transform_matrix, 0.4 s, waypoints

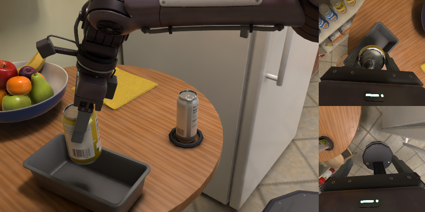R 369 69 228, 0 0 -100, 0 -100 0, 110. L 458 625 174, 23 25 -94, 73 -68 0, 65. Camera 0 948 563, 53 -65 -54, -78 -62 -1
right matrix: 1.000 0.000 -0.002 0.369 0.000 -1.000 -0.002 0.069 -0.002 0.002 -1.000 0.228; gripper: 0.110
left matrix: 0.640 0.734 0.229 0.458 0.690 -0.680 0.248 0.625 0.338 -0.001 -0.941 0.174; gripper: 0.065

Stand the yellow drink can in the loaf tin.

right matrix: 1.000 0.000 -0.001 0.369 0.000 -1.000 -0.001 0.069 -0.001 0.001 -1.000 0.229
left matrix: 0.640 0.733 0.229 0.461 0.690 -0.680 0.249 0.627 0.338 -0.001 -0.941 0.145; gripper: 0.056
